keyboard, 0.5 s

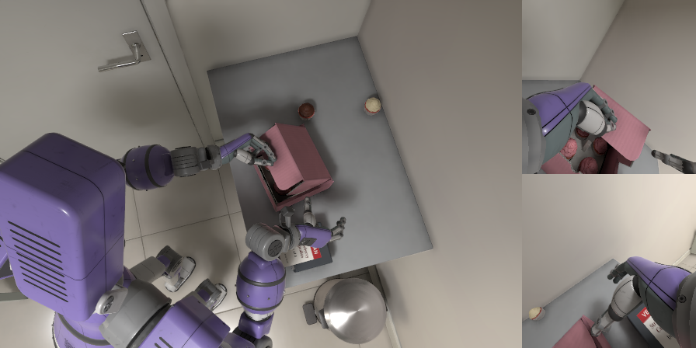R 165 1055 171, 32 64 70, 84 16 -53, 90, tips 15 -6 125, 24 99 125, 6 99 126, -10 41 66. L 23 1031 306, 85 36 -38, -42 5 -91, 0, tips 16 -42 124, 23 -52 125, 6 -49 125, -10 -41 61. Base. Camera 1250, 0 97 25, 100 0 0

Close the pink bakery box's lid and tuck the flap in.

R> d44 w52 k8 q21 j19 x1 L> thumb -1 -1 0 middle -1 0 -1
